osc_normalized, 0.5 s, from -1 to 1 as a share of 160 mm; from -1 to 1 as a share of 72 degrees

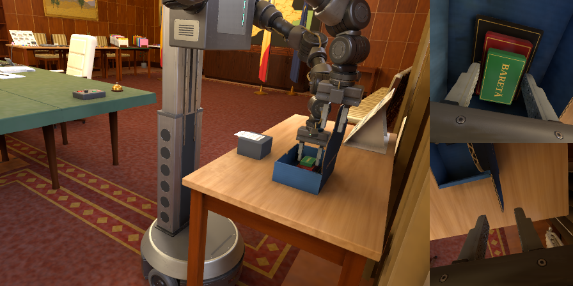R 615 -205 252, -2 9 -100, 100 3 -2, 35. L 520 4 50, 0 0 -100, -100 -2 0, 56. Base. Camera 772 -1060 469, -51 79 -35, 83 56 7

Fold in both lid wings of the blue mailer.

[0.000, 0.000, 0.000, 0.000, 0.000, 0.000, 0.36, -0.032, 0.000, 0.203, 0.000, 0.000, 0.000, -0.02, 0.000, 0.000, 0.000]
